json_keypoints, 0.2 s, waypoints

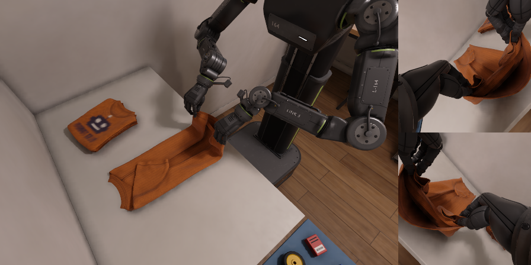R 485 -76 99, 18 4 -98, 96 20 18, 0, tips 13 35 105, 18 43 106, 2 38 106, -11 38 102, -24 40 92. L 485 69 99, 18 -4 -98, -96 21 -18, 0, tips 12 -29 106, 18 -39 105, 4 -39 106, -11 -38 102, -23 -39 92. Base. Camera 823 397 738, -37 -49 -79, -79 61 -1
{"right": {"points": [463.3, -80.6, 217.2, 475.1, -78.0, 97.4, 494.3, -73.9, 101.0], "thumb": [13.3, 34.8, 104.8], "index": [18.1, 43.1, 105.8], "middle": [2.2, 38.0, 105.6], "ring": [-10.8, 38.1, 101.7], "little": [-23.6, 39.8, 91.6]}, "left": {"points": [463.1, 73.3, 216.7, 475.3, 71.0, 96.9, 494.5, 66.7, 100.6], "thumb": [12.0, -29.4, 105.6], "index": [17.6, -39.2, 104.5], "middle": [4.2, -39.5, 106.0], "ring": [-10.8, -38.1, 101.7], "little": [-22.8, -39.5, 91.7]}, "base": [0.0, 0.0, 0.000]}

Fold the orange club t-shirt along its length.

{"right": {"points": [488.8, -78.2, 228.7, 487.0, -78.0, 108.3, 507.1, -73.8, 109.8], "thumb": [16.0, 59.8, 93.0], "index": [16.0, 26.9, 98.8], "middle": [4.5, 31.0, 101.7], "little": [-23.5, 39.7, 91.6]}, "left": {"points": [489.7, 70.0, 228.5, 487.9, 70.4, 108.1, 507.4, 66.1, 109.4], "thumb": [16.1, -58.3, 92.8], "index": [15.8, -25.3, 97.5], "middle": [4.0, -31.4, 101.6], "ring": [-10.8, -38.9, 101.7], "little": [-22.6, -39.5, 91.7]}, "base": [-0.2, 0.2, 0.000]}
